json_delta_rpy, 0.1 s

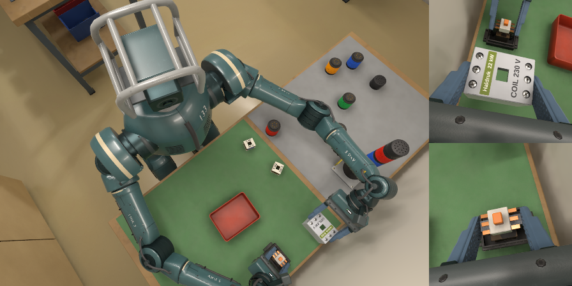R 598 -20 50, 0 71 -70, 100 0 1, 51. L 599 135 142, 0 -72 -70, -100 0 -1, 76. Base. Camera 409 -117 1006, -25 19 -95, 64 77 -2

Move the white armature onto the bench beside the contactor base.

{"right": {"position": {"x": -0.3, "y": -1.1, "z": 5.5}, "grip": 0.38}, "left": {"grip": 0.60}}
